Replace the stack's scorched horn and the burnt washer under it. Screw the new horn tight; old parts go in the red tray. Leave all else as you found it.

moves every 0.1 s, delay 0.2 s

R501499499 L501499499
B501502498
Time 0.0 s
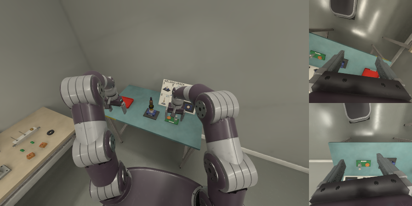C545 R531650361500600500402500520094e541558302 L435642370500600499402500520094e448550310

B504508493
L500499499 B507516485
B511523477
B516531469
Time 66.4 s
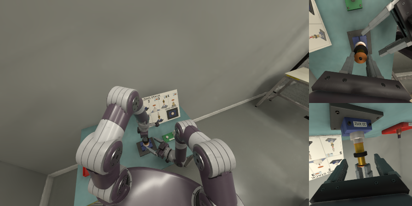C545 R491691336421524557441500419080e535610313 L482686343500600500503500400037e472564316

L501500499
hold
hold
L500500499500500500515
hold
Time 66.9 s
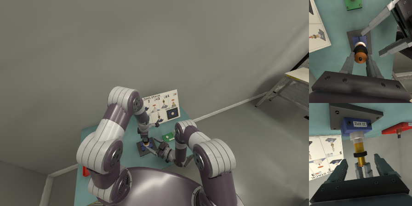C545 R491691337421524557441500419080e535610314 L482687343500600499503500400037e473565316

hold
hold
L500498499
L500492499501499500500
L502485500500498500500
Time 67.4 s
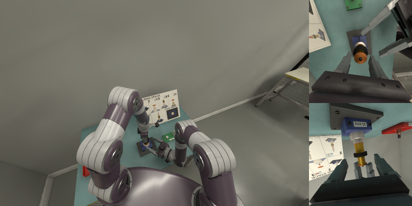C545 R491691336421524557441500419080e535610314 L482687343500600499503499400052e472565316

L511477503500497500500
L523474508500497500500
L537484514
L547499518
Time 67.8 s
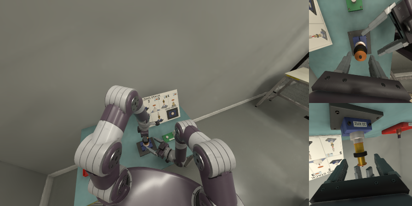C545 R491691336421524557441500419080e535610314 L485680344500600500506500400052e473560312

L552509521
L553513521500499499500
L552516521500498499500
L551517520500497499500
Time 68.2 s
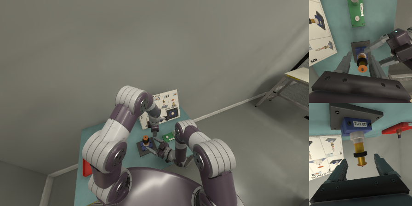C545 R491691336421524557441500419080e534610313 L506681353499600499507499400052e485567316

L551518520501496499500
L551519520501496499500
L551519520501495499500
L548520519501494499500
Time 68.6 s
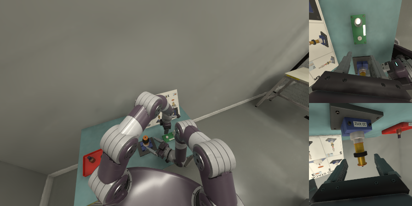C545 R491691336421524557441500419080e534610313 L527688361499600499513499401052e497581322

L536521515501495498500
L523522509501496498500
L511517504501496499500
L504511502
